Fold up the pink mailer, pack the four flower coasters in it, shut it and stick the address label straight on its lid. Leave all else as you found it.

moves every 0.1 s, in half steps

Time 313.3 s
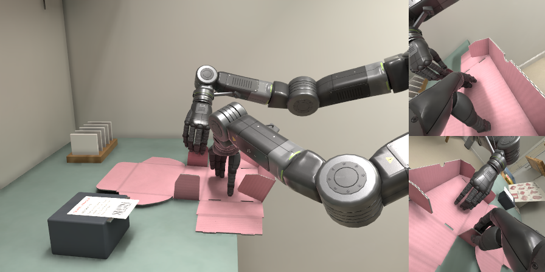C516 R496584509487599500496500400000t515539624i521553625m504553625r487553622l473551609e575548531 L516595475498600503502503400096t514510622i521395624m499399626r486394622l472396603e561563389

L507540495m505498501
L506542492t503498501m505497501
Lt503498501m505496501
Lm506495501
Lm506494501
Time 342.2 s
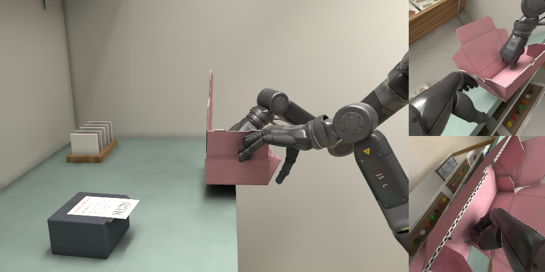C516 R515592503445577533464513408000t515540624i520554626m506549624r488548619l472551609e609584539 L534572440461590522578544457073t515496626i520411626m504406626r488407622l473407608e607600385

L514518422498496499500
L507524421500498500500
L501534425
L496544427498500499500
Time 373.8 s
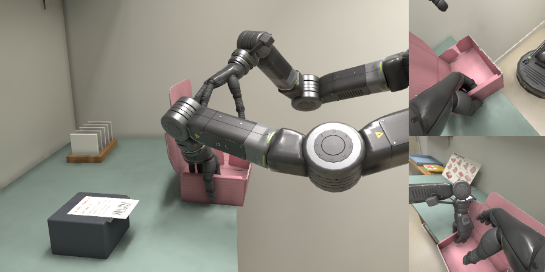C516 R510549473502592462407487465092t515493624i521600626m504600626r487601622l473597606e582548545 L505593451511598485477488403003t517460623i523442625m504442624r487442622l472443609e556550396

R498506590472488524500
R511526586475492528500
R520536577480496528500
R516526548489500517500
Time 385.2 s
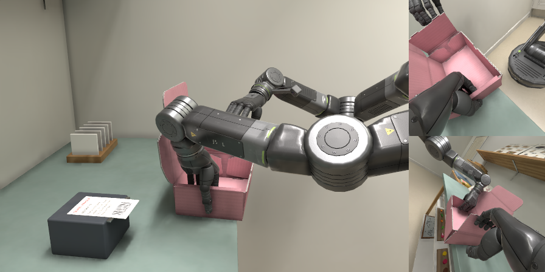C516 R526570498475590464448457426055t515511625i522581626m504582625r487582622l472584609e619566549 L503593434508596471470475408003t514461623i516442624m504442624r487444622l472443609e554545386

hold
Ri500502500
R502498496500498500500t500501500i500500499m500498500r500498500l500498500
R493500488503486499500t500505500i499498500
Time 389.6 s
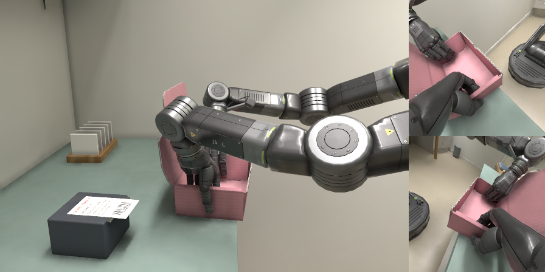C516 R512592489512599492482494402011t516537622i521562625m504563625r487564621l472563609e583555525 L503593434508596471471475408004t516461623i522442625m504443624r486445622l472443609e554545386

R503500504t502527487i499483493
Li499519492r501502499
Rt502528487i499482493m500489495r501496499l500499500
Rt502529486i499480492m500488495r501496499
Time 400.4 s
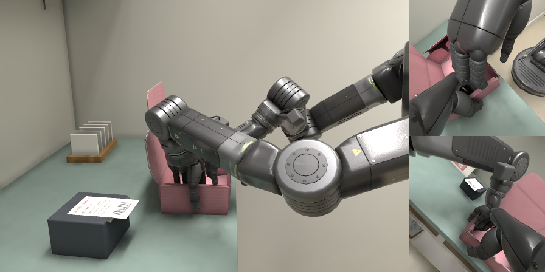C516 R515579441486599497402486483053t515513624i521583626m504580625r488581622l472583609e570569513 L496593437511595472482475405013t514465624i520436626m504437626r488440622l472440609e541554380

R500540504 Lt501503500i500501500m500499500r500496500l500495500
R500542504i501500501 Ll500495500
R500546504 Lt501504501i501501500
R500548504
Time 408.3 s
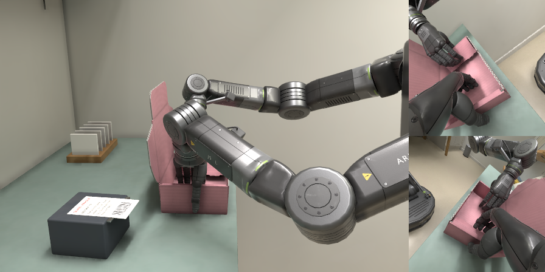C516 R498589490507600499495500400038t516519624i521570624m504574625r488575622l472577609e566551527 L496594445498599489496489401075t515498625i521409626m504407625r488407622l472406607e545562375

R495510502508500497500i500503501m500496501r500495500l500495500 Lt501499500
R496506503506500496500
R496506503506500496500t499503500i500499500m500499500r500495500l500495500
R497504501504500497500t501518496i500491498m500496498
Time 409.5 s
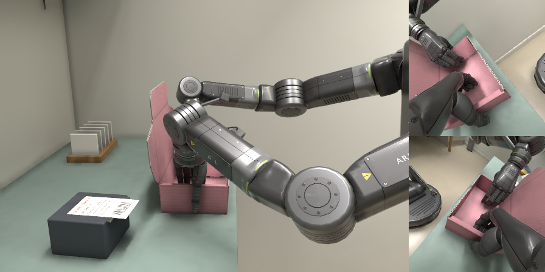C516 R497591492513599507495508400021t516528623i521563624m504565624r488566621l472566609e563548522 L496594445498599489496488401078t515500624i521406625m504408625r488407622l472406607e545562375

R500500500t500516495i499493498m500497499r500499500l500497500 Lt500498500i499500500
Rt500516495m500497499
R500500500t500517495i500493498m500497499
R500498500t501517495r500499500 Li500501501m499485501
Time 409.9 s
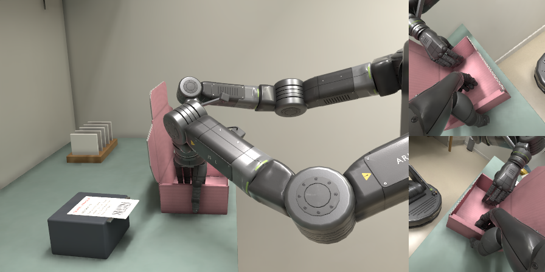C516 R497592493513599508495508400013t516533622i520559623m504562623r488565621l472563609e563548523 L496594445498599489496488401077t515499624i521406625m504408625r488407622l472406607e545562375

Rt501517495i500493498m500497500l500499500
R499496497t501517494i499493498m500497500r500499500l500498500 Lt499498500
R498496499t501518494i499492498m500496500r500498500l500497500 Li500502500
R500496500t501519493
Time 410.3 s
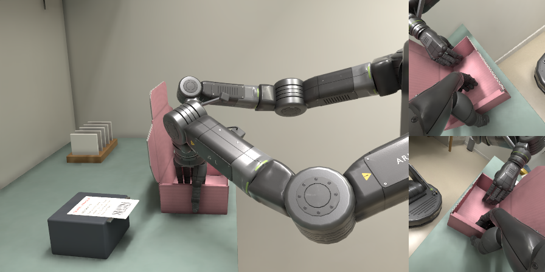C516 R497591494513599507495508400005t516537622i520557623m504558623r488564621l472561609e563548523 L496594445498599489496489401076t515498624i521406626m504408625r488407622l472406607e545562375

R499496497500500500500t501519493i500490497m500496499r500498500l501497500 Lt500499500
Rt501521491i500488495m500495498r500498500 Li501502500
Rt501522491i500486495m500494498l500497500 Lm499484500
Rt501523490m500493498r500498500
Rt501525489r500498499 Lt500498500i500503500m499489501l500504501
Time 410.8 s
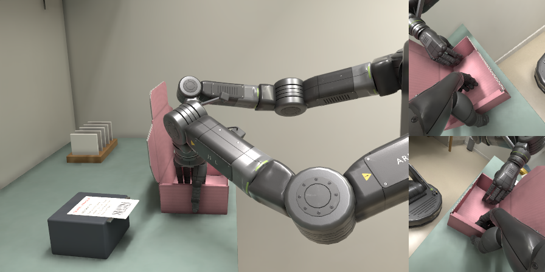C516 R497591495514599508495508400004t516538623i522556624m504557624r488561621l472557609e563548523 L496594445498599489496489401075t515498624i521408625m504408625r488407622l472406607e545562375

Ri498486494m500493497r500498499l500498500 L506492501493498496500t500499500i500508500m500504501r500506500l500510502
Rt501522491i498488495m500494497r500499500 L509448504495496497500t500499500i500507500m500507500l500508502
R501498498t500517494i499491497m500495498 L511408510503490499500t501494500i500501500m501504499l500502501
Rt500513495i500492497m501496498r500501501 L517394511509486500500t501490500i500500501m500501499l500498500
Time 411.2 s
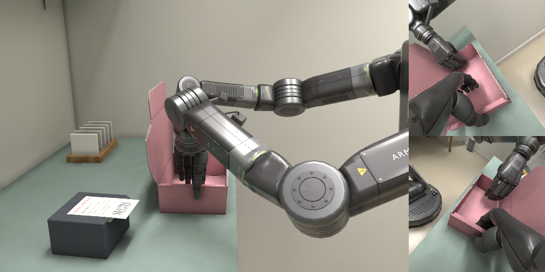C516 R496591494514599507495508400004t516538623i520556624m504557624r488560620l472557610e563548523 L497587446500599488498488401069t515497624i521414625m504412626r488413622l472414609e543559375

Rt499511496i500493498 L527422518508478502500t501487501i500501501m500499500
Rt500511496i500494498m501497499 L535462528505468503500
Rt500511496i500497499m500498499 L538488536504464502500t501488500i500505500m500504500r500504500l500503500
Rt501512497i500499500 L538494541504464500500m500504500
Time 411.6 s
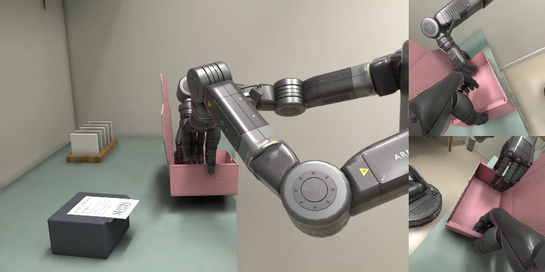C516 R496591495513599508495509400007t514532624i520553623m505556623r488560621l472556609e563548523 L503573451500600493521493402067t514496625i521415626m504412625r488414622l472413609e544560374

Ri500502500m500501500 L539496544504464500500
Rt503516496i500501500m500501501 L538500545505462503500t502482500
Rt504517496 L534498548505462503500
L533498552507464504500
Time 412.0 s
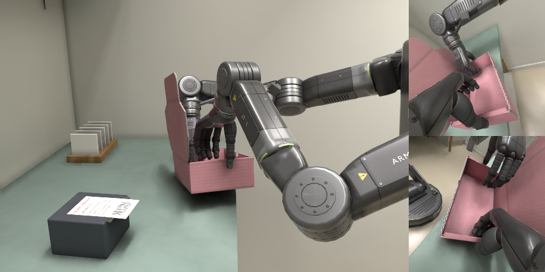C516 R496591496514599507495508400014t511526625i520554623m504556624r488560621l473558610e563547523 L511572459501600495547495412073t510505623i521418626m504415625r488417622l472415609e546563378

L529498554507464504500e501498530
L525500557507464504500e496486531
Rt508522496 L517498560507462504500e500490545
R504500473 L513498564509462504500e507496559
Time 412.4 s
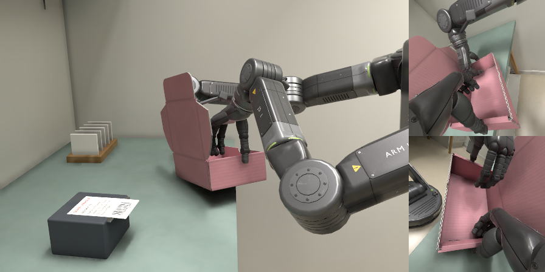C516 R496591498514599506495506400020t504520624i520553623m504556624r488560621l475559610e563546523 L516572466500600497567498426080t506512621i521418626m504415625r488417622l472415609e546562384

L507498568508462506500e500486558
R500498500500500500500 L500498500500500500500e500500500
R502498496 Lt513464505
hold
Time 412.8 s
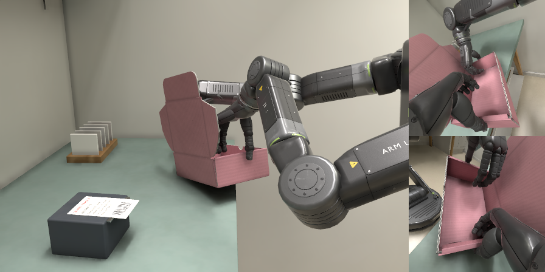C516 R496591500516599502497502400018t503521624i520553623m504556624r488560621l476560610e561544521 L518572469501600497574498433075t506507623i521418626m504415625r488417622l472415609e546562386

hold
hold
hold
hold
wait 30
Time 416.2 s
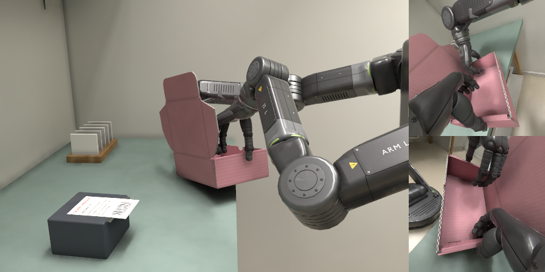C516 R496591500515599503496504400018t504521624i520553623m504556624r488560621l476561610e562545522 L518572469501600497574498433075t506507622i521418626m504415625r488417622l472415609e546562386

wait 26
L496500507
R503500481t513530494i500497499m500498499r500499500 L490502497505506503500t509475502i500499500m500499500r500499500l500499500
Rt513537491i500493498m500497499r500498500 L484504488508512502500t509482502i500495500m500497500r500496500l500497500
R502500479507502504500t513536490l496494499 L478506480508514502500t508488502i500492500m500494500r500492500l500492499
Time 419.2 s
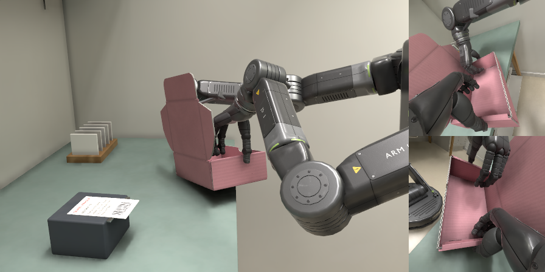C516 R496591500515599504496504400011t505525624i520549622m504554623r488559621l476561610e562545522 L516573466500600500570499428078t507508623i521416626m504413625r488415622l472413609e546563383

R503500477m500498499 L477510480508516502500t508490502i500492499r500492500l501495499
R504502478t512533490r500498499 L475510479510518503500t509488502m500496500
R503502479504502500500 L474512476510518503500t509485502l500498499
R503502479504502500500 L474512476511518501500t509481502i500499500l499498500
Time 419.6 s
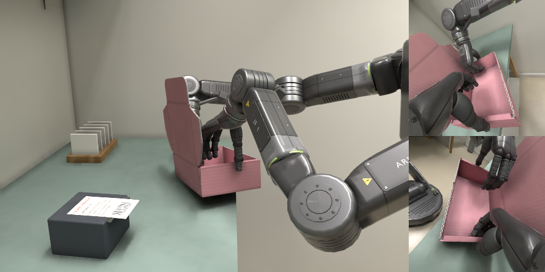C516 R496591498514599507496508400006t507528624i520546621m504553622r488558621l474560610e563546523 L511575460500600505559504420085t512509623i521409625m504409625r488408622l473408608e547565375

R502502479 L473514478511520501500t508479501
R503502481 L472514480510520503500t508477501l500499500
R503502479503502499500 L471514481510520503500t506476500
R503502479 L470512483513520502500t505476500
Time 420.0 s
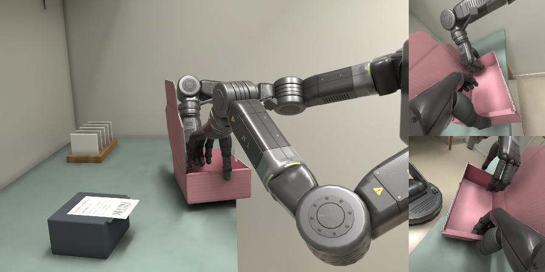C516 R496591497513599509494510401005t507529624i520547621m504553622r488557620l473557610e563547523 L506578455501599510546509412080t517504624i521409625m504409625r488408622l473406608e548566367

R503502479500500500500l500497499 L472512484513518502500t504476499
R506502478 L475512488510516503500t503476499
R505502480i500499499 L478512494508516502500
R504504482 L481510497508514502500t502477499
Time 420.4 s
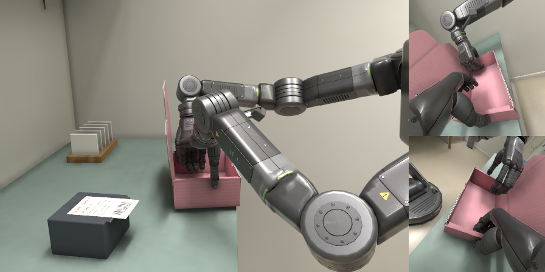C516 R496591496513599510494511401005t508530624i521548622m504553622r488557620l473555609e563547523 L501580451502599514536513408076t517500624i521409625m504409625r488408622l473406608e549566364

R505504480500498500500 L482506500508512502500
R505504480t509528490 L484506501508510502500t501478499
R504504482 L487504500508510502500
L493504496t501477499
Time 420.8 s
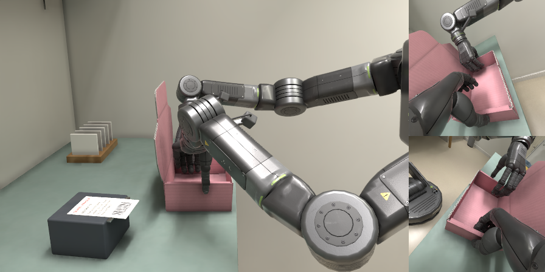C516 R496591495512599511494512401005t509531624i521549622m504553622r488557620l473555609e563547523 L497581449503598517528516405075t516499624i521409625m504409625r488408622l473406608e549566364

L496500494
L500500491
L501496489
Ri499495498 L502478492t502484499
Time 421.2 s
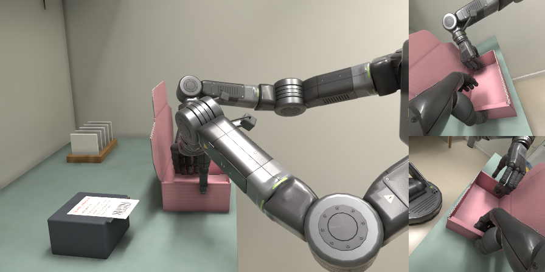C516 R496591494513599511494511401004t511533624i521551622m504553623r488557620l473555609e563548523 L497581446503598518527517405067t515490624i521409625m504409625r488408622l473406608e549566361

Rt506525491 L502458496t502487500
L502448501t502490500
Ri500493497 L502450501t502493500
L500468500t501497500
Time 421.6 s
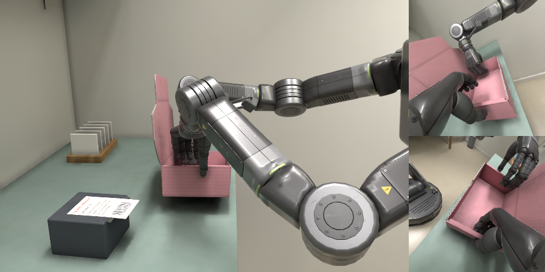C516 R496591494513599510495511401005t511533624i520552623m504554623r488557620l473555609e563548523 L497571445502598519527518405062t516485624i521409625m504409625r488408622l473406608e547562361

Rm500498499 L500488500t501500501
Lt500503501
Lt500504501
Rt505523492 Lt500504500
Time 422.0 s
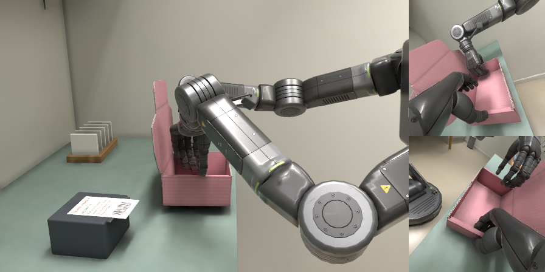C516 R496591493513599510495510401004t511535623i521553623m504555623r488557620l473555609e563548523 L497570446502598519527518405066t516490625i521409625m504409625r488408622l473406608e546562362

Lt500505500
Rt504521492i499489495m500496498l500499500 L503498499t499507499
L505496498
hold
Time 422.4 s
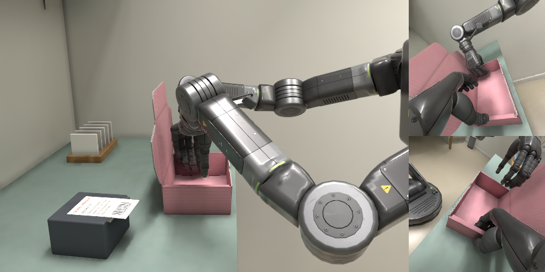C516 R496591493513599510495511401004t511535623i521553623m504555623r488557620l473556609e563548523 L497570445502598519527518405073t515497625i521409625m504409625r488408622l473406608e546562361

hold
L505498503500498500500i500501500m500501500
Rt503516495i500493498m500496499l501499499 L522498515498486499500t500494500i500507500m500506500r500505500l500506502
Rt502513496i500495498m500497499r500501501 L540496528496472500500t500490500i500511500m500511500r500510500l500511502
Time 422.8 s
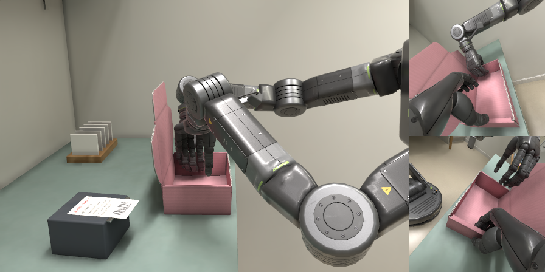C516 R496591493513599510495511401004t511535623i521553623m504555623r488557620l473555609e563548523 L499570447502598519532517407071t515496624i521411625m504410625r488409622l473407608e547562361

Rt502512496i500496498m500498499 L548494535497466501500t500495500i500502500m500501500r500507500l500506501
Rt501511497i499494498l501500500 L548496539497464501500t500499500i500501500m500501500r500500499l500501500
Rt501509497m501498499l500501500 L546496543496464500500t500497500i500503500m500503500r500502500l500501499
Rt501509498r500499500 L544496546496466498500i500504500m500503500r500503500l500503500
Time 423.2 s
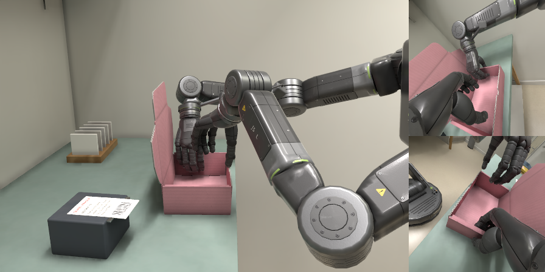C516 R496591493513599510495511401005t510535624i521554624m504556623r488558621l473556609e563548523 L510569456497599515558514420057t515490624i521417625m504416625r488416622l473415609e548565365

Rt501508498i500495498m500499500 L542498550496466498500t500499500i500502500r500502500l500501500
Rl499501500 L539500552496464500500t500499500i500501500m500501500r500502500l500501500
L530500557496464500500t500495500i500503500m500502500
L522502560494464499500t500498500i500501500l500501500
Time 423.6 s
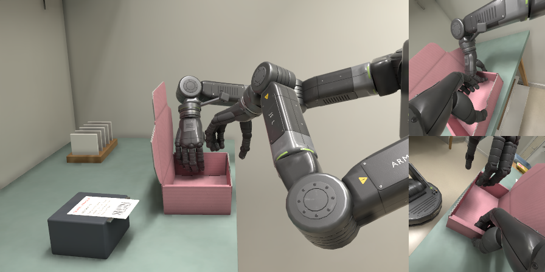C516 R496591493513599510495511401005t510534624i521554624m504556624r488558621l473557609e563548523 L517570468494599511577511438052t515486624i521420625m504418625r488418622l473417609e548566379

L515502561494466499500t500497500i500502500
Rt502507498 L508504562496466500500t500501500i500499500m500501500e495470573
L502504559496466498500e488450565
L495504555496464498500e487442563
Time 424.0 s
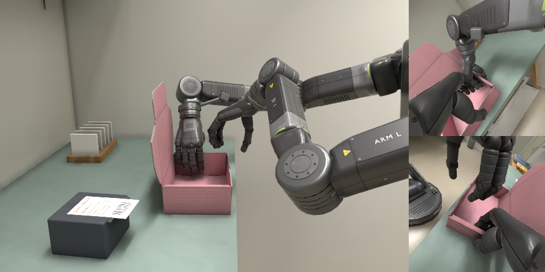C516 R496591493513599510495510401005t511534624i521554624m504556624r488558621l472557609e563548522 L517571482493600505591508460051t515486624i521420625m504419625r488419622l473417609e547560395

L491504554496464498500t500501500e496444567
L491504549496468500500e504450564
L495500529497482501500e505470540
L499498506500494500500e502490514
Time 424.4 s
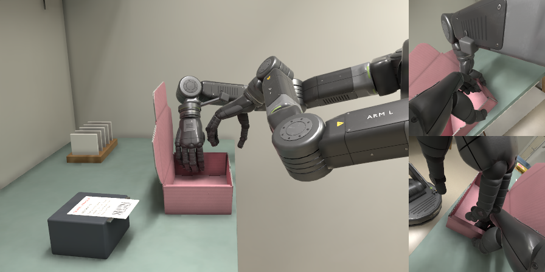C516 R496591493512599510495510401005t511534624i521554624m504556624r488558621l472557609e563548522 L516572490493600501597507478052t515486624i521420625m504420625r488419622l473417609e546550408

hold
hold
L503498499
hold
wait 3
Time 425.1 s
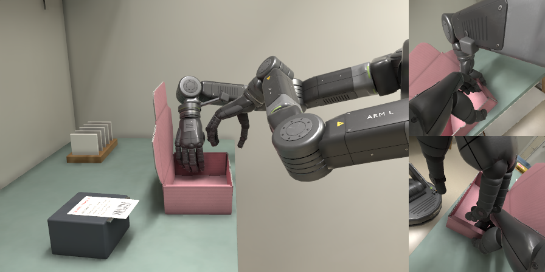C516 R496591493513599510495511401005t511534624i521554623m504556624r488558621l472557609e563548522 L516572490493600502597507478052t515486624i521420625m504420625r488419622l473417609e546550408

L503518499e497500496
L504538500e494500490
Rt502509498 L501538498e494500490
L500528496e495498491
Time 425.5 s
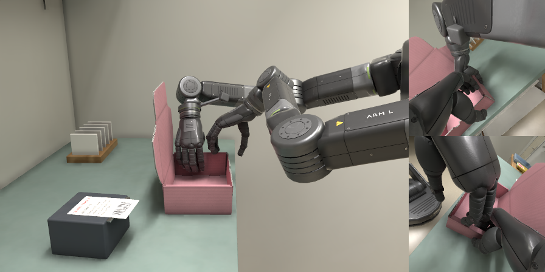C516 R496591493513599510495511401005t511534624i521554623m504556624r488558621l472557609e563548523 L516578490493600502597507478051t515486624i521420625m504420625r488419622l473417609e545550406

L503524495e497498492
L502532492e497502492
L500536491e495504491
R501502498501500498500 L501542489e497506492
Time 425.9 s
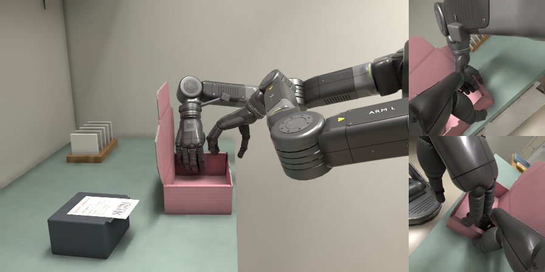C516 R496592493512599510495511401005t510535624i521554624m504556624r488558621l472557609e563548522 L516579490489599504597511477051t515486624i521420624m504420625r488419622l473417609e544548404

L501542489e501508494
Li501500502
hold
Li501501502
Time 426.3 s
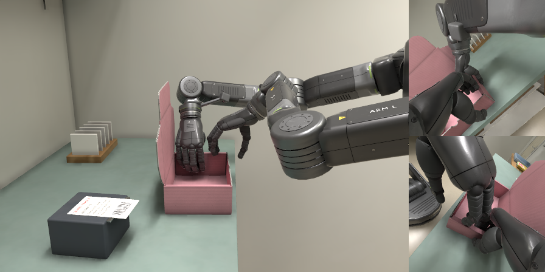C516 R496592493513599510494511401006t510534624i521554624m504556624r488558621l472557609e563548522 L516579490488599505597513477052t515486624i521419624m504420625r488419622l473417609e544547403

L499540493i500501503
hold
Rt502506498i499496498
R500500500t501502500i500499500m500499500
Rt500499500i500501500m500501500r500501500 Li501500501
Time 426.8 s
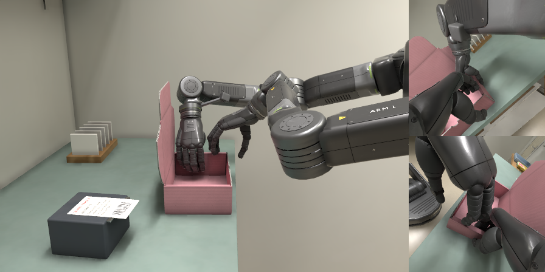C516 R497591493513599510495511401007t509533624i521554624m504556624r488558621l472557609e563548522 L516579490487599505596513477051t515486624i521420626m504420625r488419622l473417609e544547403

Ri501502500m500502500r500502500l500502500
Rt501498500i500502500m500503500r500503500l500503500
Rt501498500i500503500m500503500r500503500l500504500
Rt502494500i500506501m500506501r500507500l500508500 Li501500500
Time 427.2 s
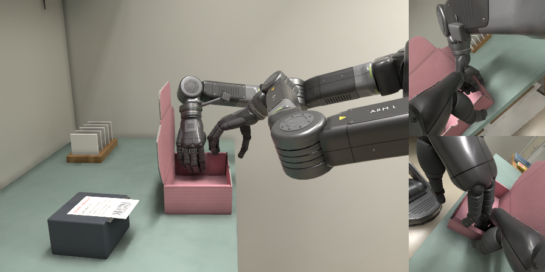C516 R497591493513599510495511401011t510531624i521556624m504559624r488560621l472560609e563548522 L516579490487599505596513477052t515486624i521420626m504420625r488419622l473417609e544547403

Rt503493500i500510501m500508501r500508500l500509500
Rt504495500i500509501m500508501l500509500
Li500501501
Ri500503500
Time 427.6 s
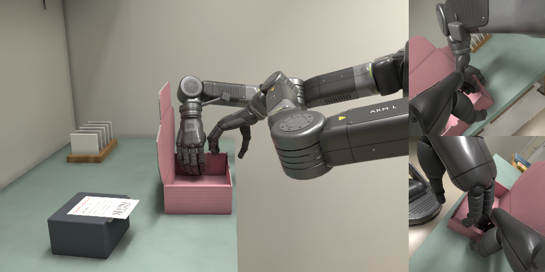C516 R497591493513599510495511401027t514525624i521567625m504568625r488568621l472571609e563548522 L516579490488599505597513477052t515486624i521419625m504420625r488419622l473417609e544547403

Rt501500500r500501500
hold
L497544492
R496500500 L497548492e502504501
L497552492e498498499
R496500500 L498554490
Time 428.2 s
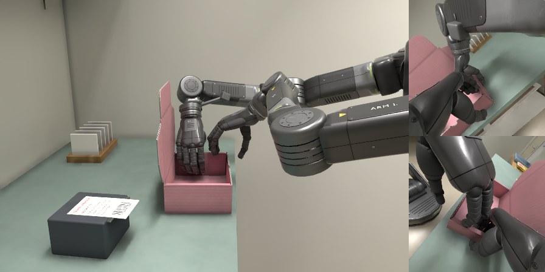C516 R497591493513599510495511401027t514525624i521568625m504568625r488569621l472571609e563548522 L516579490487599506596514477052t515486624i521419625m504420625r488419622l473417609e543545403

Rt501500500
Li500502502
Li500503502
hold
